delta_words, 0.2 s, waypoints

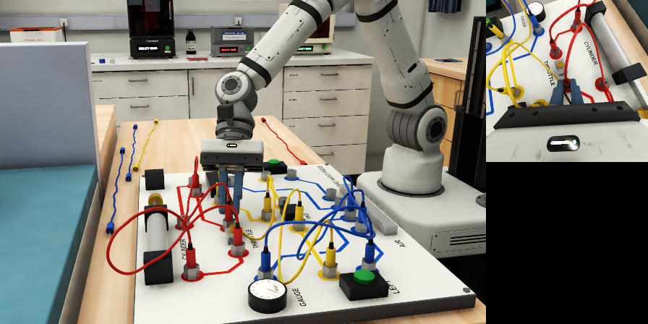R -25 341 791, -5 78 -63, -100 0 8, 12. Base. Camera 402, 0 31 95, 100 0 0

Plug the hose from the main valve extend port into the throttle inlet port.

R up 1 tipaway 0 open 10 B501500500
